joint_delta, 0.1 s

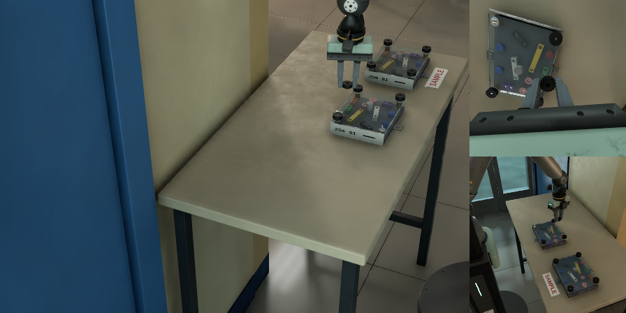R joints 99 28 12 114 -10 38 -99, 53 -460 907, 0 0 -100, 32 -95 0, 24. Torso joints 520. Camera 1689 48 1849, -73 -38 -57, -44 90 -3

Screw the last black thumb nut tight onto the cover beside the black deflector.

R535476566555457479307476
